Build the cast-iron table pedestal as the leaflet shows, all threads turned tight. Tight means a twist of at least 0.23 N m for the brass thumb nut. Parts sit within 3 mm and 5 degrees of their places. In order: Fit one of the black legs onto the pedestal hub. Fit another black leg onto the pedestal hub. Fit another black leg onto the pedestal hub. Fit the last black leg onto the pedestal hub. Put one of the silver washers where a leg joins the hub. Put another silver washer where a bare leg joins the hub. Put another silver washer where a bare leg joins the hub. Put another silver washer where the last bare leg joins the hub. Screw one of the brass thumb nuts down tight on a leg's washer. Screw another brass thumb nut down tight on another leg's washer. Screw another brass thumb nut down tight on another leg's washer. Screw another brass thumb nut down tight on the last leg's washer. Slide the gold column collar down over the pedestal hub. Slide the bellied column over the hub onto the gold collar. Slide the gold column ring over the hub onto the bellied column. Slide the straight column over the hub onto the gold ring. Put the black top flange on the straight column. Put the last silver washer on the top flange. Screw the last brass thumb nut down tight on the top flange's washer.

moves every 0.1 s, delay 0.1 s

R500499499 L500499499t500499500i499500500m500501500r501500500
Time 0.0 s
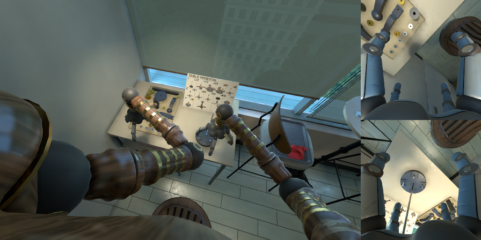C557 R551719361500600500405500531196t500390679i609500679m500609679r391500679e604653271 L437711380500600500595500469195t500610679i610500679m500390679r390500679e507645304

R508497495t500506500i494500500m500494500r506500500 L500496501500506500500t500494500i494500500m500506500r506500500
R522495489t500512500i489500500m500489500r511500500 L500491505500515500500t500489500i488500500m500512500r512500500
R536492481t500511500i489500500m500489500r511500500 L501490510500524500500t500489500i489500500m500511500r512500500
R547489475t500508500i489500500m500489500r511500500 L502494513500532500500t500492500i489500500m500511500r511500500
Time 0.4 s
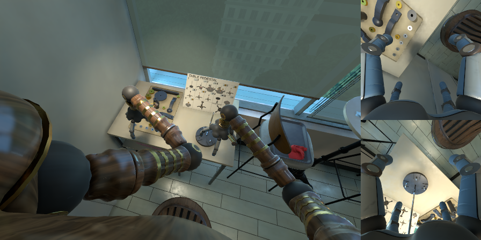C557 R558717358500600500405500531181t500400679i600500679m500600679r400500679e607654267 L437708382500600500589500454181t500601679i600500679m500400679r400500679e506646303

R551487472t500505500i489500500m500489500r511500500e535491469 L502497512501532500500t500494500i489500500m500511500r511500500
R552487469t500505500i489500500m500489500r511500500e542484470 L501499509501525499500t500495500i489500500m500511500r511500500
R552488466t500506500i489500500m500489500r511500500e535486465 L501500506500516499500t500494500i489500500m500511500r511500500
R550488463t500507500i489500500m500489500r511500500e527490460 L500500503500507500500t500493500i489500500m500511500r511500500
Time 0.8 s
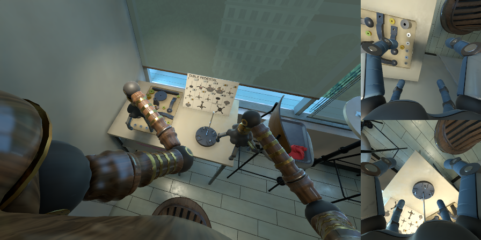C557 R580712346500600501405499531160t500408679i587500679m500587679r413500679e620652252 L438707388500600500562500421159t500592679i587500679m500413679r414500679e497652303

R549486460t500508500i489500500m500489500r511500500 Lt500492500i489500500m500511500r511500500
R547485457t500508500i489500500m500489500r511500500 Lt500491500i489500500m500511500r511500500
R545486455t500509500i489500500m500489500r511500500 Lt500491500i488500500m500512500r512500500
R542486453t500509500i488500500m500488500r512500500 Lt500491500i488500500m500512500r512500500
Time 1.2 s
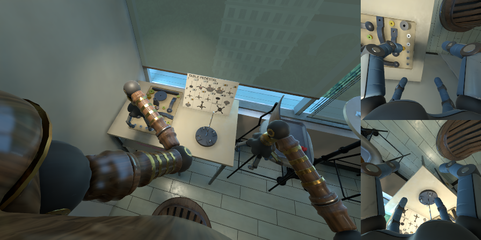C557 R601706328500600501405499531136t500418679i573500679m500573679r427500679e630648231 L438707388500600500559500419135t500581679i573500679m500427679r427500679e496652304

R539486451t500509500i488500500m500488500r512500500 Lt500491500i488500500m500512500r512500500
R537486449t500509500i488500500m500488500r512500500 Lt500491500i488500500m500512500r512500500
R535486447t500511500i488500500m500488500r512500500 Lt500489500i488500500m500512500r512500500
R532486445t500512500i489500500m500489500r511500500 Lt500488500i487500500m500513500r513500500
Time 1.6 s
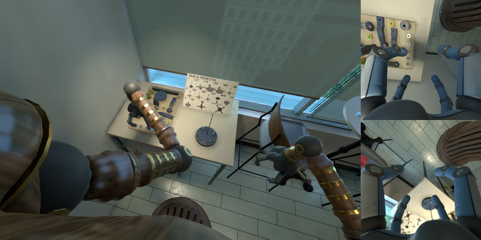C557 R618701307500600501405500531110t500430679i559500679m500559679r441500679e636640207 L438707389500600500559500420108t500569679i558500679m500442679r442500679e496652304

R525487449t500512500i494500500m500494500r506500500 Lt500488500i487500500m500513500r513500500
R517490461t500513500i496500500m500496500r504500500 Lt500487500i487500500m500513500r512500500
R512493470t500503499i495500499m500495499r505500499e510472474 Lt500487500i494500500m500506500r506500500
R510494474t500508498i486500496m500486496r514500496e525454479 L499500500t500487500i495500500m500505500r505500500
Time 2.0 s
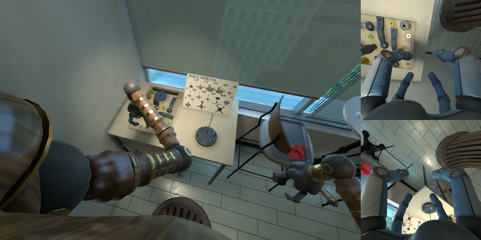C557 R628696288500600501405500531085t500446679i550500679m500550679r450500679e636631185 L438707389500600500559500420076t500553679i543500679m500457679r457500679e496652305

R510494474t500502500i499500500m500499500r501500500e530443481 Lt500497499i495500499m500505499r505500499
R509493472t500507499i495500499m500495499r505500499e528437482 Lt500492497i485500495m500515495r515500495
R508492469t500501501i507500502m500507502r493500502e525433484 Lt500495500i500500499m500501500r500500499
R507492468e520434487 Lt500494499i495500498m500505498r505500498
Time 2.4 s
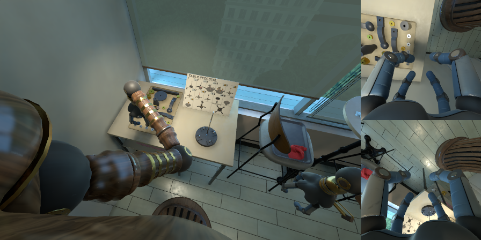C557 R633694276500600500405500531073t500451678i544500678m500544678r456500678e646608175 L438707389500600500559500420055t500542677i533500677m500467677r467500677e496652304

R507492469e516435490 Lt500502501i507500502m500493502r493500502
R507492470e512438493 Lt500500501i505500502r495500502
R506493471i501500500m500501500r499500500e507445494
R503495482e504466499
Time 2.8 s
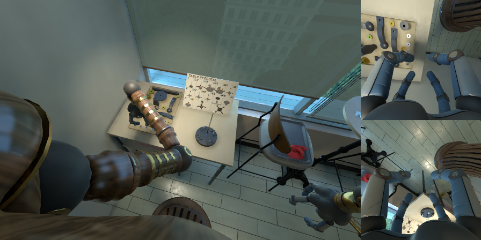C557 R637691263500600500405500531079t500450679i549500679m500549679r451500679e653579170 L438707389500600500559500420059t500541679i538500678m500462678r461500678e496652305

Re502489501
hold
hold
hold
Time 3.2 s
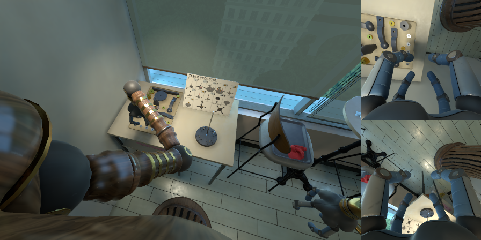C557 R637690260500600500405500531080t500450679i549500679m500550679r450500679e654571169 L438707389500600500559500420059t500540679i539500679m500461679r461500679e496652305

hold
R497499498 L497500499
L497499498
hold
R498499499
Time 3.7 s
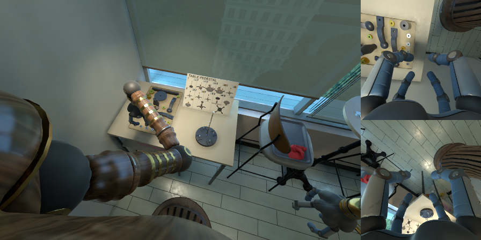C557 R637690259500600500405500531080t500450679i549500679m500550679r450500679e654571169 L437707389500600500559500420059t500540679i539500679m500461679r461500679e495652305

hold
L498500500
B502501499
B509503497
B519507493
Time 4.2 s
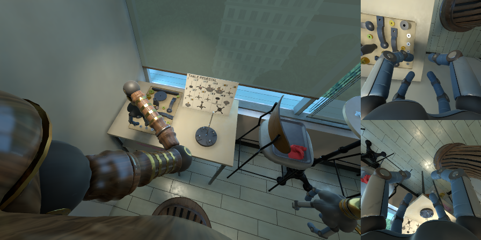C557 R637690259500600500405500531080t500450679i549500679m500550679r450500679e654571169 L437707389500600500559500420059t500540679i539500679m500461679r461500679e495653305

B529511489
B537513486
B543515484
B546516483
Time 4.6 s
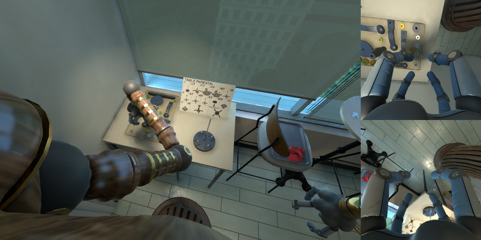C556 R637690260500600500405500531080t500450679i550500679m500550679r450500679e654571169 L437707390500600500559500420059t500540679i539500679m500461679r460500679e495652304

B546517483
B545516483
B541515484
B536513486
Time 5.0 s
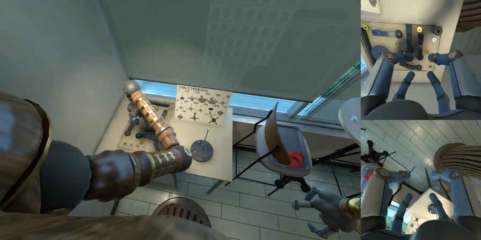C557 R637690259500600500405500531080t500450679i550500679m500550679r450500679e654571166 L437708388500600500559500420059t500540679i539500679m500461679r460500679e495652301

B529510489
B520507492
B510504496
hold
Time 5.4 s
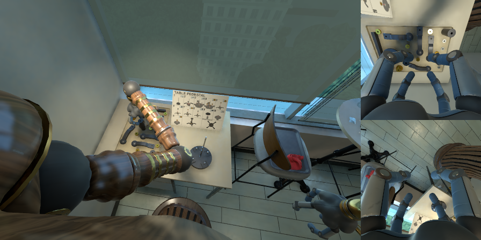C557 R637690258500600500405500531080t500450679i550500679m500550679r450500679e653571166 L437708388500600499559500420059t500540679i539500679m500461679r460500679e495652302

hold
hold
hold
hold
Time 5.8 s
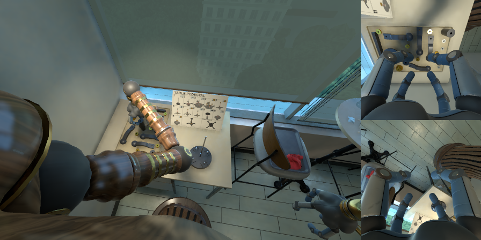C557 R637690259500600500405500531080t500450679i550500679m500550679r450500679e653571169 L437707389500600500559500420059t500540679i539500679m500461679r460500679e495653305

hold
hold
hold
hold
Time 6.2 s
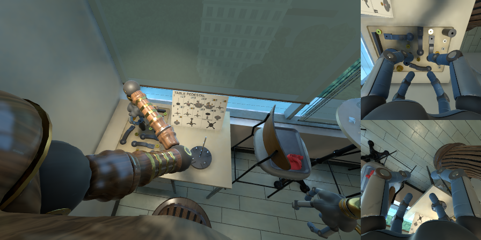C557 R637690259500600500405500531080t500450679i550500679m500550679r450500679e654571168 L437708389500600500559500420059t500540679i539500679m500461679r460500679e495652304

L497499500500501500500
L492498514500509500500
L487498531500518500500e485494529
R498499502 L484498546500527499500e491479547
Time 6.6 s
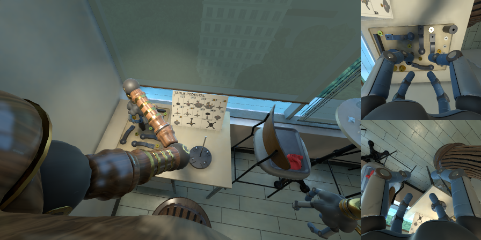C557 R637690259500600500405500531080t500450679i550500679m500550679r450500679e653571169 L435707394499600499551500414059t500540679i539500679m500461679r460500679e493652308

L486496557501535499500e493470554
L494494558501539500500e486475545
L504493552501539501500e482483533
L515493546502539500500e485487525
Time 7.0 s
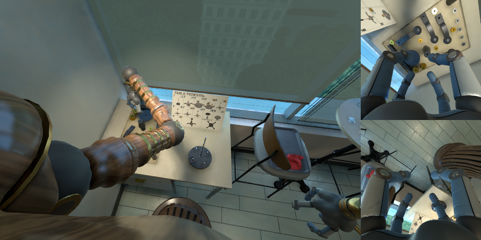C557 R637690259500600500405500531080t500450679i550500679m500550679r450500679e654571168 L432706416500600498501498400059t500540679i540500679m500461679r460500679e488642327

L524493542502539500500e489487521
L536493537502539500500e495487516
L545494532502538499500e501488512
L544496523502537499500e504492507
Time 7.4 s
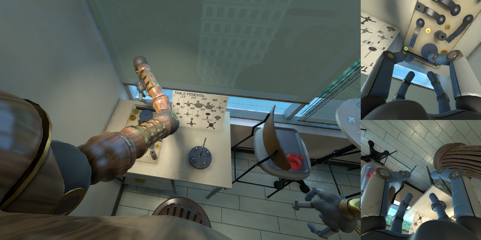C557 R637690259500600500405500531080t500450679i550500679m500550679r450500679e654571168 L445703435500600499445499416059t500540679i540500679m500461679r460500679e483636338

L538497514501535499500
L526498506501532499500
L514498502501531499500
L505499500501529499500
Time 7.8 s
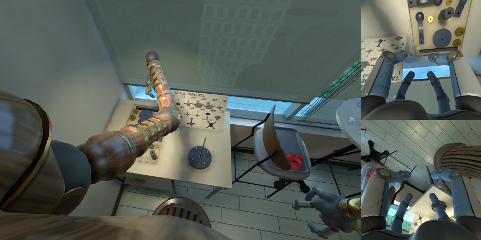C557 R637690259500600500405500531080t500450679i550500679m500550679r450500679e653571168 L459702440500600499411499455059t500540679i540500679m500461679r460500679e483634339

L501499500501528500500
L500500500500527500500e496501501
L499500499500526499500
L500499500500526499500
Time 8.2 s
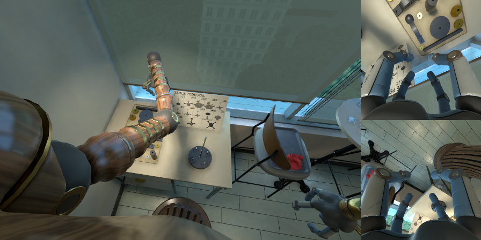C557 R637690259500600500405500531080t500450679i550500679m500550679r450500679e654571168 L461701441500600500400500497059t500540679i540500679m500461679r460500679e481636339

L499500499500527500500
L498499499500527500500
L497499499501526500500
L498500499501526499500e495501500
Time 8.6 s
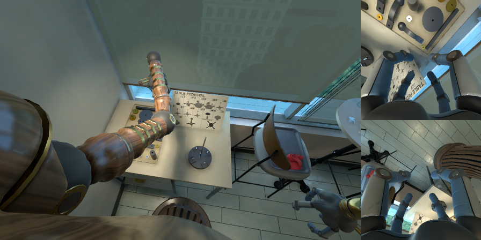C557 R637690259500600500405500531080t500450679i550500679m500550679r450500679e653571168 L461701441499600500407499537059t500540679i540500679m500461679r460500679e478638338

L498500499500526499500
L499499499500526500500
L499500499500527500500
L499500499500527500500
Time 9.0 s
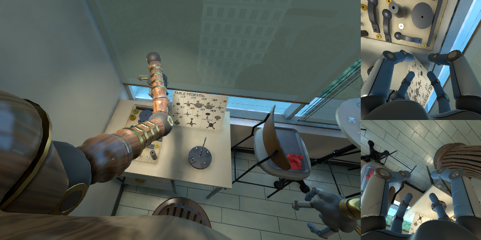C557 R637690259500600500405500531080t500450679i550500679m500550679r450500679e654571168 L461702441500600500430500571059t500540679i540500679m500461679r460500679e475640338

L498500499500526500500
L498499499500526499500
L498498499500525499500
L498499500500520500500e484505501
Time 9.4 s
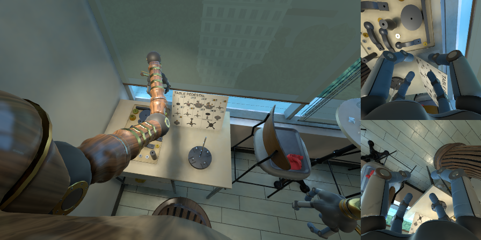C557 R637690259500600500405500531080t500450679i550500679m500550679r450500679e654571168 L461702441500600500464500593059t500540679i540500679m500461679r460500679e471641338

L498499500501515500500e473508501
L498500499500512499500e466507501
L498499499500512499500e464504503
L498500499500512499500e463503503
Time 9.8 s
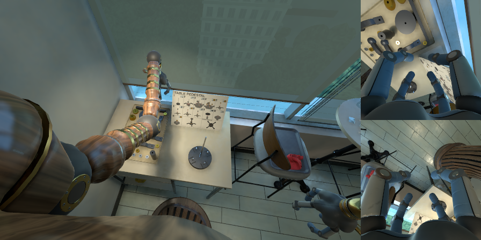C557 R637690259500600500405500531080t500450679i550500679m500550679r450500679e654571168 L461701441499600500487500599059t500540679i540500679m500461679r460500679e461644337

L498500499500511499500e463500505
L498500498500511499500e463497506
L499499499500512499500e463494507
L498499500500512499500e463491509
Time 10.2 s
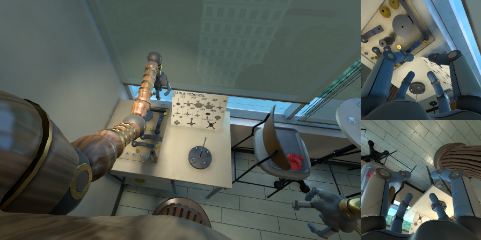C557 R637690259500600500405500531080t500450679i550500679m500550679r450500679e654571168 L461701441499600500506500600059t500540679i540500679m500461679r460500679e445645339

L498499499500511498500e463488510
L498499499500512498500e463484510
L498498500500512499500e463480513
L497499500500512499500e463476515
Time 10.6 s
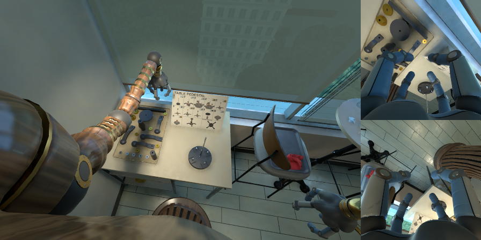C557 R637690259500600500405500531080t500450679i550500679m500550679r450500679e654571168 L462701441499600501525500597059t500540679i540500679m500461679r460500679e429641342

L497499499500511498500e464472516
L497498499500511498500e466467517
L497498499500511499500e469461520
L497499500499507499500e480469514
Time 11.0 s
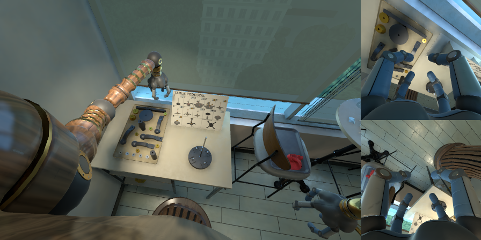C557 R637690259500600500405500531080t500450679i550500679m500550679r450500679e654571168 L462702441499600501542500591059t500540679i540500679m500461679r460500679e413630347

hold
hold
L499498499500500499500
hold
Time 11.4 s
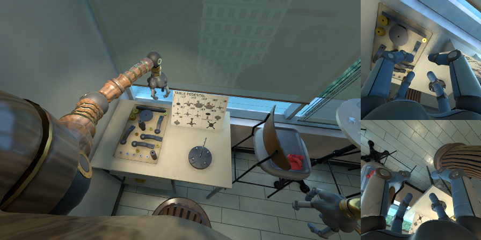C557 R637690259500600500405500531080t500450679i550500679m500550679r450500679e654571168 L461702441500600500546500589059t500540679i540500679m500461679r460500679e408622351

R499501499
R499504499e502506503 L499498499e501501503
R498508499e502510503 Le499505503
R498512499e502514502 Le499508504
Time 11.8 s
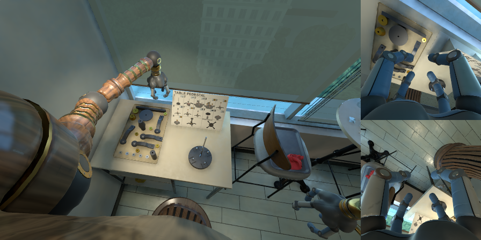C557 R637691259500600500405500531080t500450679i550500679m500550679r450500679e654570168 L461700441500600500546500589059t500540679i540500679m500461679r460500679e408621351

R499514499e501516502 Le499510504
R499516499e501518503 Le499511504
R499518499e502520503 Le499511504
R499518499e502520503 Le499511505
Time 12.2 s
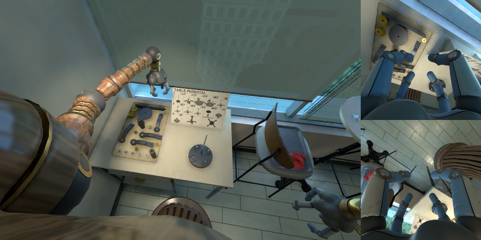C557 R637690259500600500405500531080t500450679i550500679m500550679r450500679e654570168 L461693441500600500546500589059t500540679i540500679m500461679r460500679e406619352

R499517499e502519503 Le499511505
R499515499e502517503 L498500499e500510504
R499513499e501515503 Le500508504
R499510499e501513503 Le501506504
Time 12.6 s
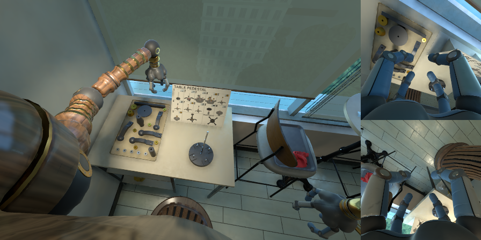C557 R637690259500600500405500531080t500450679i550500679m500550679r450500679e654570168 L461685441500600500546500589059t500540679i540500679m500461679r460500679e404617353

R499506499 L499500499
R499503499
hold
hold
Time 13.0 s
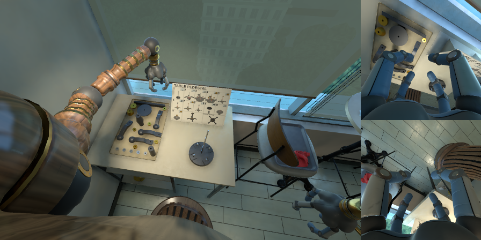C557 R637691259500600500405500531080t500450679i550500679m500550679r450500679e654571168 L461683441500600500546500589059t500540679i540500679m500461679r460500679e404616353

hold
L492490497500490500500e495497501
L484479495500479500500e484489500
L477471493500471500500e481489498
L474466491500465500500e484495494
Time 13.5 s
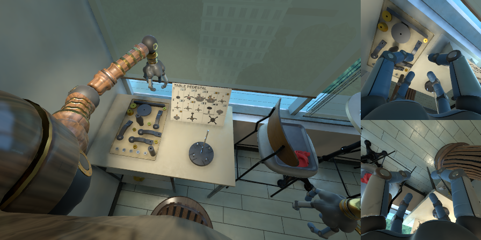C557 R637690259500600500405500531080t500450679i550500679m500550679r450500679e654571168 L458678440500600500532500595059t500540679i540500679m500461679r460500679e400614353

R498499499 L475467489500462500500e488500493
L476470489500461500500e486494496
L478474489499461500500e477479498
L480477489499461500500e473469499
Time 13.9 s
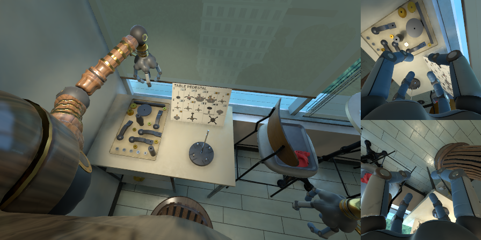C557 R637690259500600500405500531080t500450679i550500679m500550679r450500679e654571168 L448664436500600501476499597059t500540679i540500679m500461679r460500679e392613349

L482480487500462500500e474469498
L483484486500462500500e479478496
L485487485499461500500e482482495
L487490485499461500500e483483494
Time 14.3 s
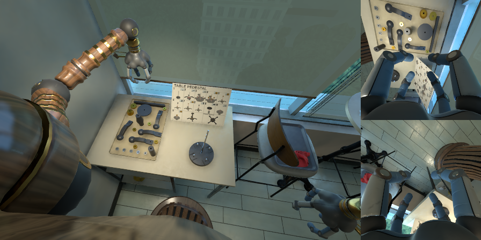C557 R637690259500600500405500531080t500450679i550500679m500550679r450500679e654571168 L440656431499600501426498567059t500540679i540500679m500461679r460500679e380601346

L490494484500462500500e485489492
L492497483500462500500e489498491
L492498483500461500500e488495491
L492500483500461500500e489497491
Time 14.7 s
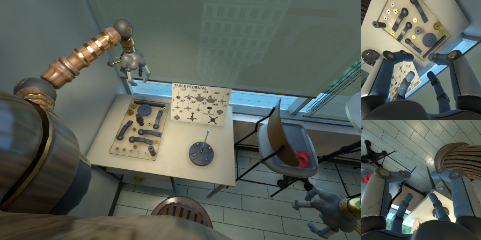C557 R637690259500600500405500531080t500450679i550500679m500550679r450500679e654571168 L435653424498600501401498514059t500540679i540500679m500461679r460500679e372597343

L492501483500461500500e489496491
L493502482500461499500e489497490
L494506482501462500500e492507488
L495514481501462500500e497520487
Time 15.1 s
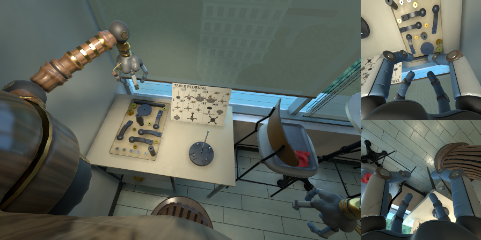C557 R637690259500600500405500531080t500450679i550500679m500550679r450500679e654571168 L432653417498600501411498455059t500540679i540500679m500461679r460500679e366595337

L498522481500461500500e495514487
L499529480500461500500e495512487
L501539479501462500500e499526483
L503549478501463499500e505540479
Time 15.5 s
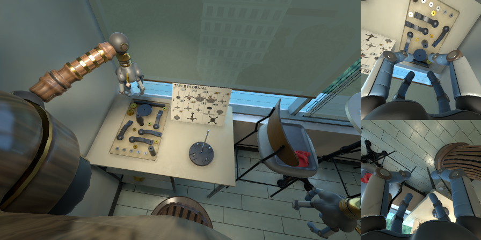C557 R637690259500600500405500531080t500450679i550500679m500550679r450500679e654571169 L431663409497600501451499413059t500540679i540500679m500461679r460500679e364602331

L505555479501465500500e510544478
L507559480501468500500e514544477
L508562481501471500500e517544477
L508563482501474500500e519542476
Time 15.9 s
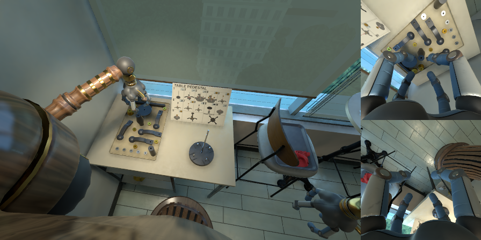C557 R637690259500600500405500531080t500450679i550500679m500550679r450500679e655571169 L434686400497600500503501400059t500540679i540500679m500461679r460500679e368620321

L509562483501475500500e521539476
L509561483501476500500e522537476
L507559485502478500500e522533478
L505554487502482501500e522529480
